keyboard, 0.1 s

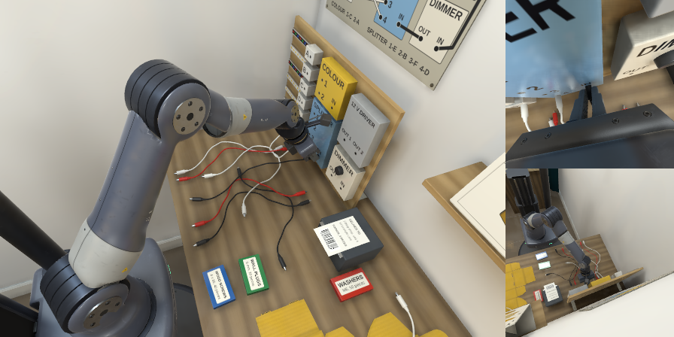R 196 628 597, 52 83 19, 34 0 -94, 11. Base. Camera 719, 2 76 65, 100 -2 0

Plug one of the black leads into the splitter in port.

> x11
